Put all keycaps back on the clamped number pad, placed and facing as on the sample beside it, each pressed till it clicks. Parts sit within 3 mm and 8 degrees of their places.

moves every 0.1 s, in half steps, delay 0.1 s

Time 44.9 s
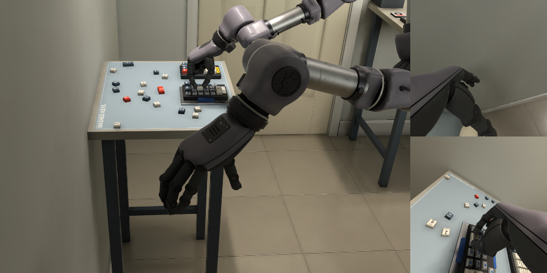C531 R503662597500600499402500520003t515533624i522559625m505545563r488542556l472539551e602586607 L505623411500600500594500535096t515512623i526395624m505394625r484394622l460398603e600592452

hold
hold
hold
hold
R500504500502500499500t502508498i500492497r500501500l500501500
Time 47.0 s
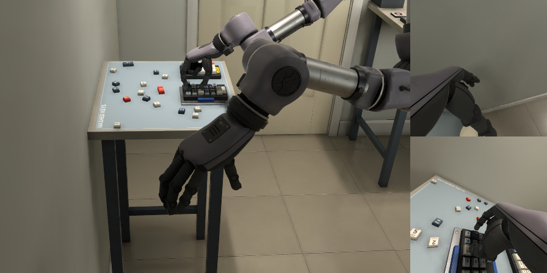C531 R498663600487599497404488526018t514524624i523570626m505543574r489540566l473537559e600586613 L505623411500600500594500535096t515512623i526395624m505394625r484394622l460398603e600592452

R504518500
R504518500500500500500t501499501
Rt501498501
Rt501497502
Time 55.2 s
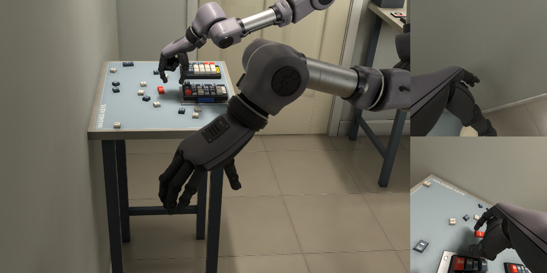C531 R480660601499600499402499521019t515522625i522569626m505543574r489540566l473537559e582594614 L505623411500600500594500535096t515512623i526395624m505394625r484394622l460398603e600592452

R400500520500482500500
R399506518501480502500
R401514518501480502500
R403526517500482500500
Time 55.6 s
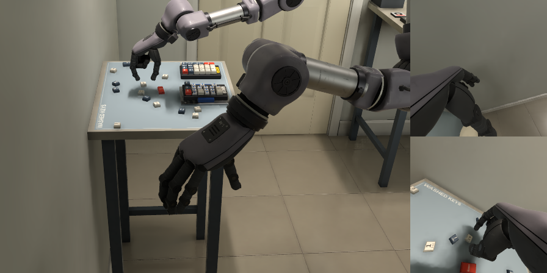C531 R458661605500600500400500505018t515523624i522569626m505543574r489540566l473537559e561596620 L505623411500600500594500535096t515512623i526395624m505394625r484394622l460398603e600592452

R412532517500484500500
R432530513501486502500
R457524509501490502500
R482514505
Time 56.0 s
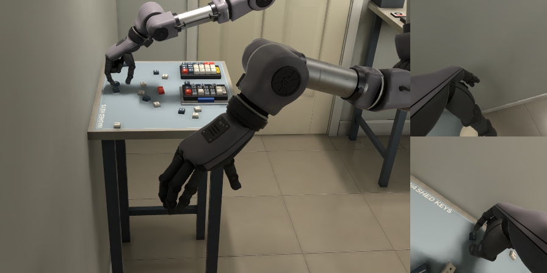C531 R439667608500600500400500493018t515523624i522569626m505543574r489540566l473537559e541596617 L505623411500600500594500535096t515512623i526395624m505394625r484394622l460398603e600592452

hold
hold
R502500499
hold
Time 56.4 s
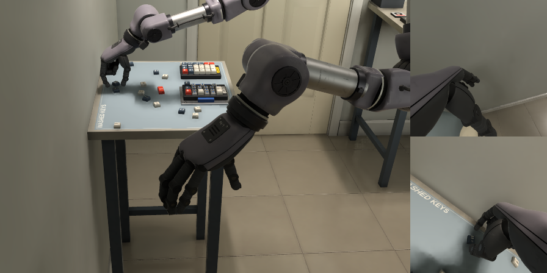C531 R437669609500600500400500491018t515523624i522569626m505543574r489540566l473537559e538596617 L505623411500600500594500535096t515512623i526395624m505394625r484394622l460398603e600592452

hold
R500514500t500501500i500497500
R500524500t500505500i499494500
R500520500i499493499
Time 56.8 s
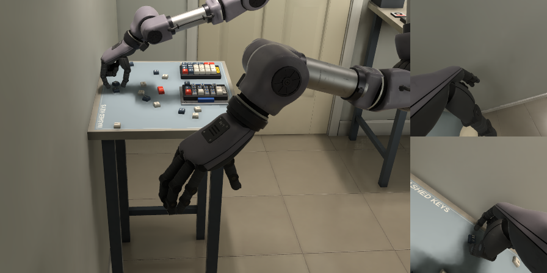C531 R437671609500600500400500491017t515524624i522568626m505543574r489540566l473537559e538596616 L505623411500600500594500535096t515512623i526395624m505394625r484394622l460398603e600592452

R500508500t500504500i499493499
Rt500504500i500494500
Rt500504500
Rt500504500i500495500
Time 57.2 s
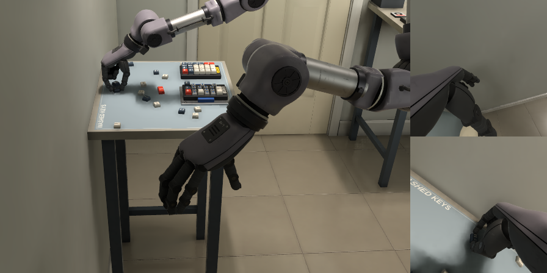C531 R437672609500600500400500491007t515530624i522559626m505543574r489540566l473537559e537596615 L505623411500600500594500535096t515512623i526395624m505394625r484394622l460398603e600592452

Rt500501500i500498499
Rt500505498i499494497m500500499r500500499l500500499
Rt501510497i499490496m500500497r500500497l500500497
Rt501511496i499490496
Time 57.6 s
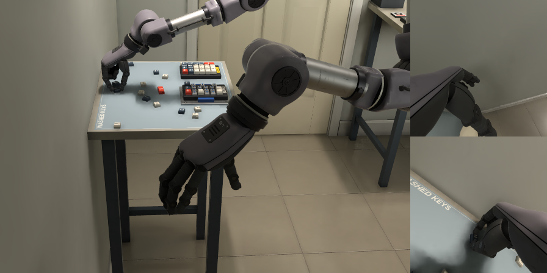C531 R437672609500600500400500491005t515531624i521557625m505543574r489540565l473537559e537596615 L505623411500600500594500535096t515512623i526395624m505394625r484394622l460398603e600592452

Rt502510497m500500497r500500497l500500497
R500494500m500500497r500500497l500500498
R504486500i499490497m500500497l500500498
R520472499500504500500m500500497r500500497l500500498
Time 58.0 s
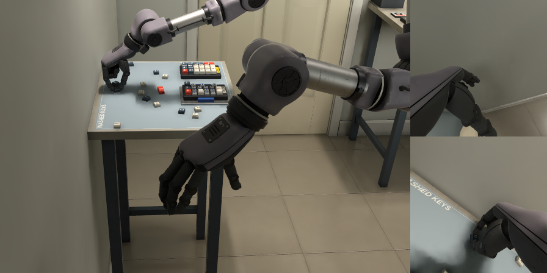C531 R437672609500600500400500491003t514532624i521556625m505543570r489540561l473537555e537596615 L505623411500600500594500535096t515512623i526395624m505394625r484394622l460398603e600592452

R542460498499508498500
R573452498499512498500t502511497m500500497r500501497l500501498
R598452499500516500500
R611472497500520500500m500500497r500501498l500501498
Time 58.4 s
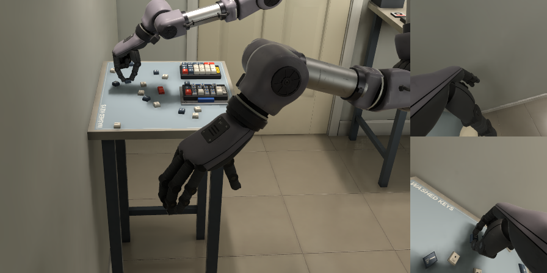C531 R449662608500600500400500498003t514532624i521556625m505543566r488541558l473538553e549596621 L505623411500600500594500535096t515512623i526395624m505394625r484394622l460398603e600592452

R612492494500520500500
R612500494499520498500
R610502495499520498500t503510498i499489496m500501499r500502499l500501499
R605502498500518500500
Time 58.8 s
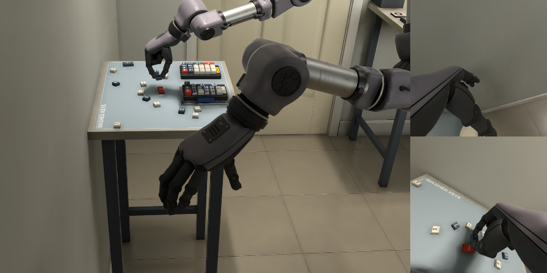C531 R473660607500600500401500513003t514532624i521556625m505543564r488542556l473539551e572594623 L505623411500600500594500535096t515512623i526395624m505394625r484394622l460398603e600592452

R597502497500516500500
R575506497500514500500
R548512497499510498500
R521516498
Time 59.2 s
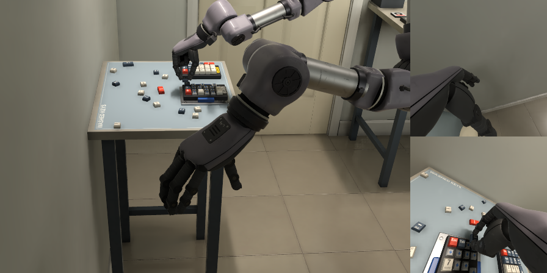C531 R492661607500600500403500525004t515532624i521556625m505544563r488543555l472539551e590589620 L505623411500600500594500535096t515512623i526395624m505394625r484394622l460398603e600592452

R506518499
hold
R500504500
hold
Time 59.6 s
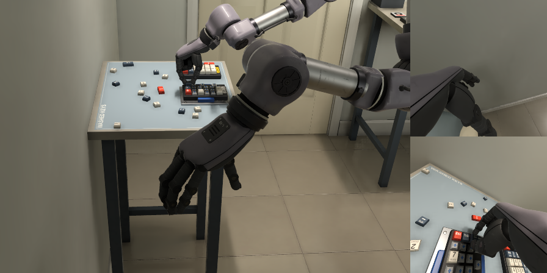C531 R494663606501600500403501525004t515532624i521556625m505544563r488543555l472539551e592589618 L505623411500600500594500535096t515512623i526395624m505394625r484394622l460398603e600592452

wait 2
R496504500499500503500t501506498i499495498
R494506501499502503500t499500500i500499500
R496506500t500499500i500501500
hold
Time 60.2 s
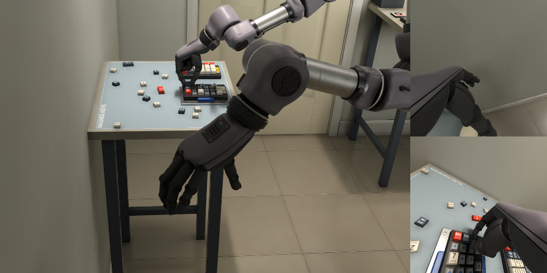C531 R493664607499600499403500526005t514531624i521557626m505544563r488543555l472539551e592589618 L505623411500600500594500535096t515512623i526395624m505394625r484394622l460398603e600592452

R500502500t501499500i500501500
hold
Rt500495500i500505500m500500501
Rt500493500i501510500m500499505r500498504l500499504
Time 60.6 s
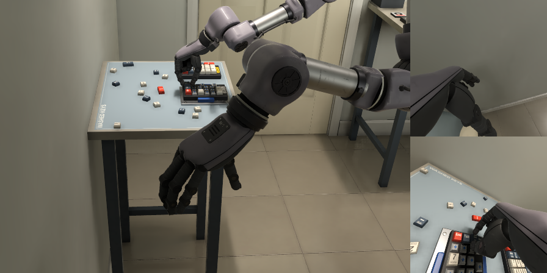C531 R493665607499600500404500526007t515529624i521558626m505544563r488543555l472539551e591589618 L505623411500600500594500535096t515512623i526395624m505394625r484394622l460398603e600592452

R498492501502500504500t500493500i501510500m500499507r500497506
R493484504503500510500t500497500m500499507r500498507l500499505
R482484509498500517500m500500505r500499506l500499505
R475492513490500521500t500501500m500500504l500499504
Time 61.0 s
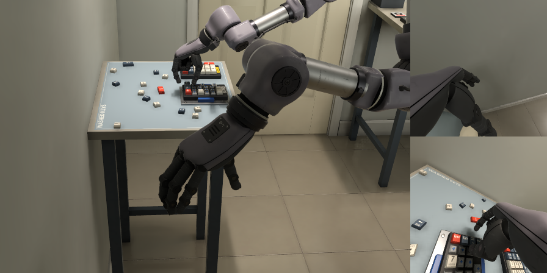C531 R492663607496600501404496526019t515522624i522569626m505543570r489541561l473538555e592589619 L505623411500600500594500535096t515512623i526395624m505394625r484394622l460398603e600592452

R482502509491498514500r500500503
R495510503l500500501
R502514499r500500501
R504516498
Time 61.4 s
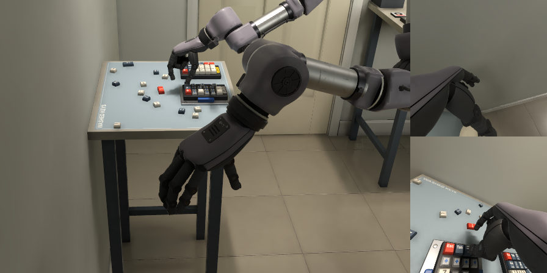C531 R488663609486599496404488526018t515523624i522569626m505543574r489540566l473537559e591587623 L505623411500600500594500535096t515512623i526395624m505394625r484394622l460398603e600592452

R506516499
R506520499
hold
R504518500503502501500t501497501
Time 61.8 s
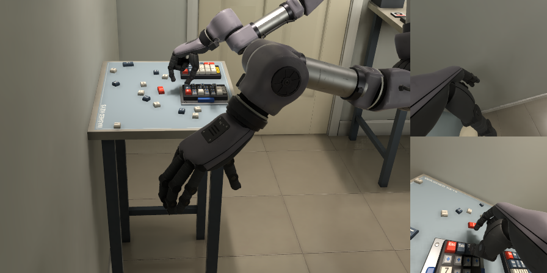C531 R488664608487599495404488526016t515525624i522569626m505543574r489540566l473538559e591587623 L505623411500600500594500535096t515512623i526395624m505394625r484394622l460398603e600592452

hold
hold
R498502501t500495502
R490488503502500499500
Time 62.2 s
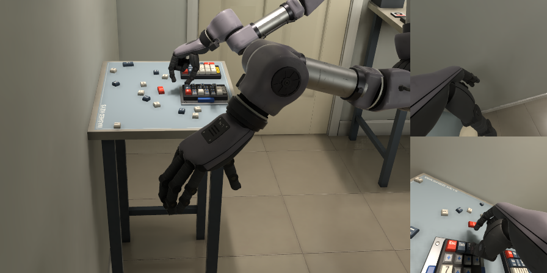C531 R489664608487599496404489526015t515526623i522569626m505543574r489540566l473538559e591588622 L505623411500600500594500535096t515512623i526395624m505394625r484394622l460398603e600592452

R472480510505498488500t500494502
R453478518509494478500t500499500
R425492525506488481500t500502499
R405510534503484492500
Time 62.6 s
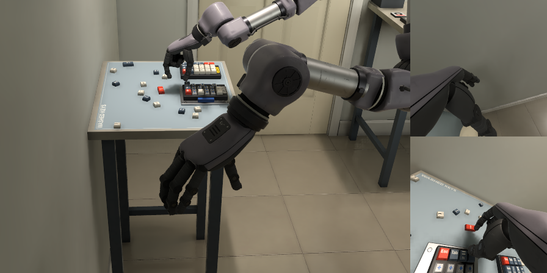C531 R484661611496600498403496524021t515521625i522569626m505543574r489540566l473538559e585589625 L505623411500600500594500535096t515512623i526395624m505394625r484394622l460398603e600592452

R401526540502482499500
R406532540502482499500
R430530530500488500500
R454524519501492502500
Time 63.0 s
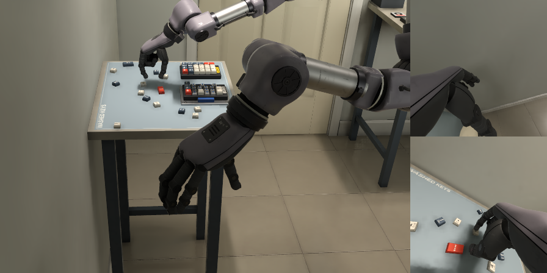C531 R463666618500600500401500511018t515523624i522569626m505543574r489540566l473538559e564592630 L505623411500600500594500535096t515512623i526395624m505394625r484394622l460398603e600592452

R481514507
hold
hold
hold
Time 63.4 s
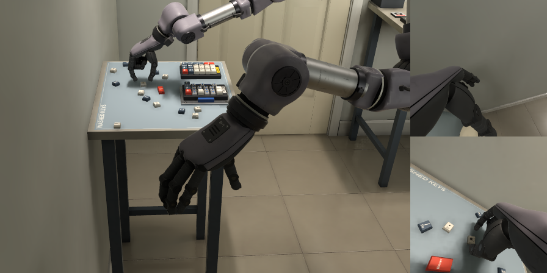C531 R457669621500600500400500508018t515523624i522569626m505543574r489540566l473538559e557593629 L505623411500600500594500535096t515512623i526395624m505394625r484394622l460398603e600592452

hold
hold
R502514499t500503500i500495500
R502524499499500498500t500505500i500494500
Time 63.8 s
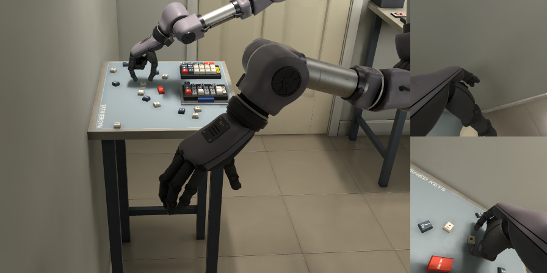C531 R457669621499600500400499508018t515523624i522569626m505543574r489540566l473538559e558593629 L505623411500600500594500535096t515512623i526395624m505394625r484394622l460398603e600592452

R500520500i500494500
R498508501t500504500i500494500
Rt500504500i500494500
Rt500504500i500493500
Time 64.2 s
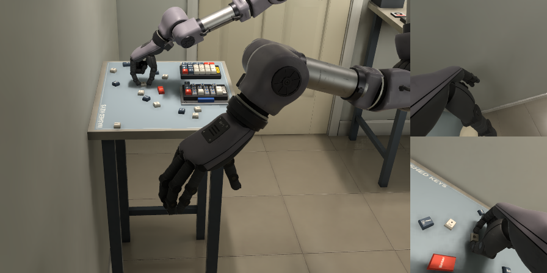C531 R457673621500600500400500508008t515529624i522561626m505543574r489540566l473538559e556594627 L505623411500600500594500535096t515512623i526395624m505394625r484394622l460398603e600592452

Rt500504500i500493500
Rt500502499i500496498
Rt501507498i500493497m500500499r500500498l500500499
Rt501512496i499490495m500500497r500500497l500500497
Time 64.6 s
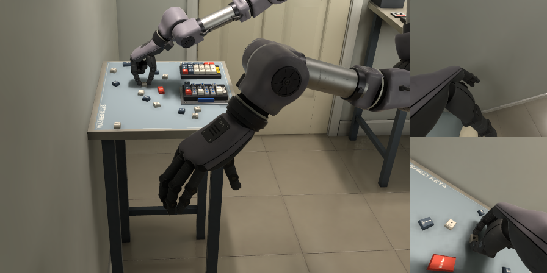C531 R457672621500600500400500508006t515530625i521557626m505543574r489540566l473538559e556594627 L505623411500600500594500535096t515512623i526395624m505394625r484394622l460398603e600592452

Ri499489496r500500497
Rt502512497i499489496m500500497r500500497l500500498
R500494500m500500497r500500497l500500498
R504486498500502500500m500500497r500500497l500500498
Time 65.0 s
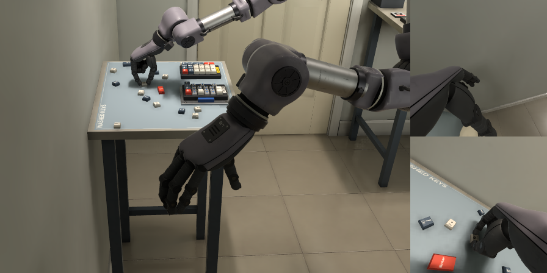C531 R457672621500600500400500508003t514532624i521556626m505543570r489540562l473538556e556594627 L505623411500600500594500535096t515512623i526395624m505394625r484394622l460398603e600592452

R514472497500514500500m500500497r500500497l500500498
R529460492500532500500
R550454483500554500500m500500497r500501497l500501498
R565454478500572500500
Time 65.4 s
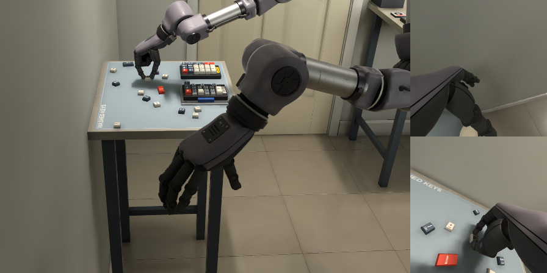C531 R462665620500600500403500524003t514532624i521557626m505543567r488541559l473538554e561593628 L505623411500600500594500535096t515512623i526395624m505394625r484394622l460398603e600592452

R574470477500580500500t503511497m500500497l500501498
R576488477500582500500m500501498r500501499
R576500477502582499500
R575502475501584497500m500501499r500501499l500501499
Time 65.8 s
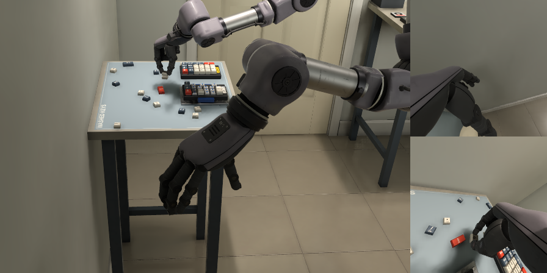C531 R478660615499600499433500574003t514532624i521557626m505544564r488542556l473539552e573596617 L505623411500600500594500535096t515512623i526395624m505394625r484394622l460398603e600592452

R575502475499582498500
R575502475500582500500
R571508477501578497500
R565512478501572497500
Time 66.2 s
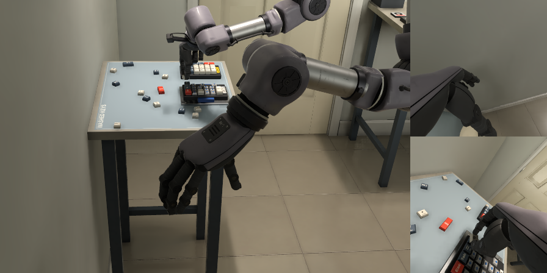C531 R494660610498600499488500599004t515532624i521557626m505545563r488543556l472540551e577598601 L505623411500600500594500535096t515512623i526395624m505394625r484394622l460398603e600592452

R550516483501556497500
R533518490499536498500
R515512494499518498500
hold
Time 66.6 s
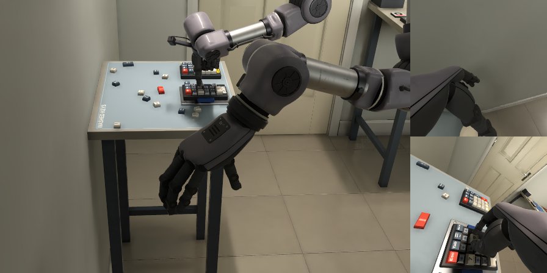C531 R503663607499600500524500597004t515532624i521557626m505545563r488543556l472540551e577598595 L505623411500600500594500535096t515512623i526395624m505394625r484394622l460398603e600592452

hold
hold
hold
R499506503t501506499i499494498
R498510505t500499500i500499500
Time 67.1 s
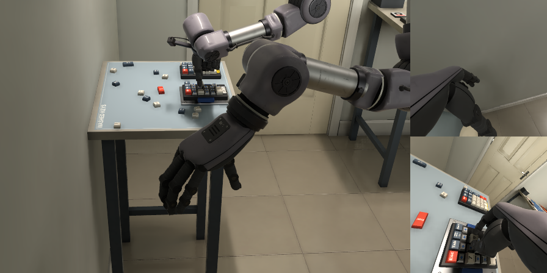C531 R503664607500600500525500597004t515532624i521557626m505545563r488543556l472540551e576598594 L505623411500600500594500535096t515512623i526395624m505394625r484394622l460398603e600592452

R497510504i500501500
R498508501
R500504500t501500500i500501500
Rt500499500i500501500
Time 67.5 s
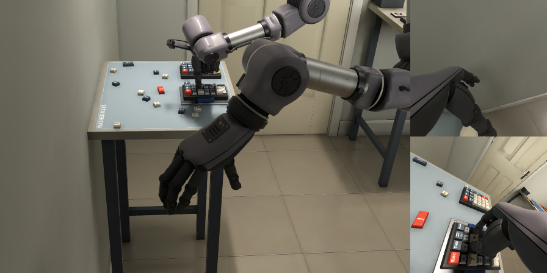C531 R503666607500600500525500597007t514530624i521559626m505545563r488543556l472540551e575599595 L505623411500600500594500535096t515512623i526395624m505394625r484394622l460398603e600592452

Rt500496500i500505500m500500501r500500501
R500498500502500499500t500492500i501510500m500499505r500498505l500499504
R502488504505500497500i501510500m500500506r500499505l501498506
R504478507508500498500m500500506r500499505l500498506
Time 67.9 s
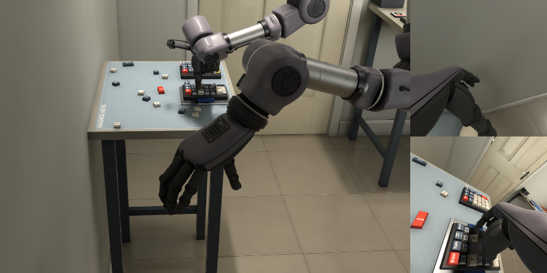C531 R503665608500600501525499597016t515524624i522566626m505544566r488541559l473539553e575599595 L505623411500600500594500535096t515512623i526395624m505394625r484394622l460398603e600592452

R511482517515500503500t501500500m500500506r500499505l500499504
R516492526521500510500t500501500m500499505r500499505l500500503
R512502519515500508500t500501500
R504510507
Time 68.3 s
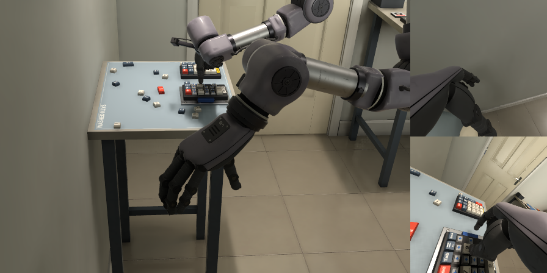C531 R505662612497599512525489596019t515523624i523570626m505543573r489540565l473538559e578598595 L505623411500600500594500535096t515512623i526395624m505394625r484394622l460398603e600592452

R501514502
R502514499
R504516500
R506520499
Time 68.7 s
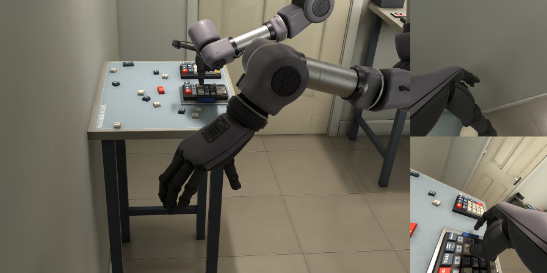C531 R505664612495599513526488596018t515524624i523570626m505543574r489540566l473538559e578598595 L505623411500600500594500535096t515512623i526395624m505394625r484394622l460398603e600592452

R507518501501500497500t501499501
Rt501498501
hold
Rt501497502
R505514502
R504502503t501496502
